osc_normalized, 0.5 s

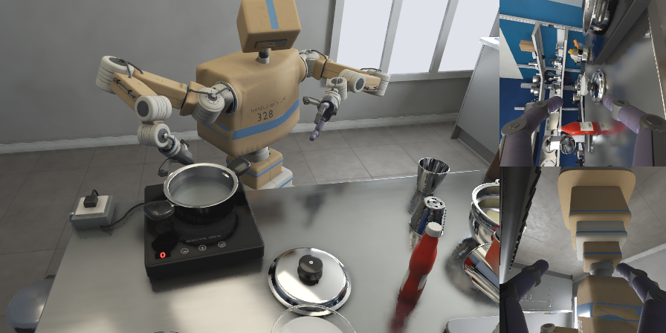R 103 -388 39, -2 61 -79, -100 2 4, 86, tips 0 -52 146, 0 51 146. L 368 -134 178, 27 -95 -17, -21 12 -97, 50, tips 0 34 146, 0 -33 147. Camera 893 -1002 715, -56 61 -56, 74 67 0

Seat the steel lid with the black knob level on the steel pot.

[0.012, -0.012, -0.005, 0.000, 0.000, 0.000, -0.37, 0.000, 0.000, 0.000, 0.000, 0.000, 0.000, 0.000, 0.000, 0.000, 0.000, 0.000, 0.000, 0.20, 0.000, 0.000, 0.000, 0.000, 0.000, 0.000]
